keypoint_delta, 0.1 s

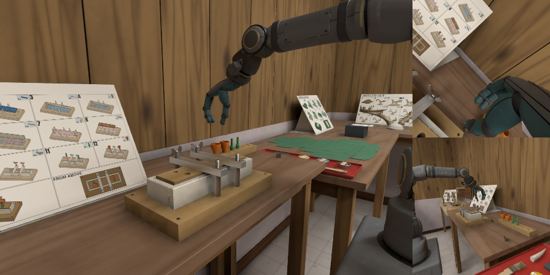R 27 69 637, -4 100 1, -74 -4 67, 27, tips 12 20 105, 20 59 105, 5 59 105. Base. Camera 238, 0 18 98, 100 1 0

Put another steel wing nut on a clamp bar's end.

R553512551509499496502501502t500499500i500501500m500500500 B500500500
